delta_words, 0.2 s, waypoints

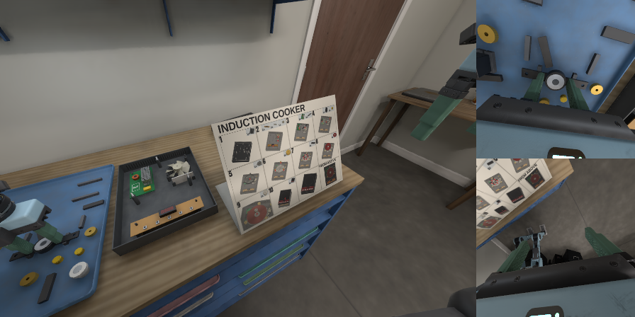R 380 145 248, 0 100 0, 99 0 13, 110. L -479 409 161, -1 100 0, 90 1 44, 44. Base. Camera 1300, 0 65 76, 100 0 0

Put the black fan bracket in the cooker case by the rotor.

L up 1 close 40 B500501500
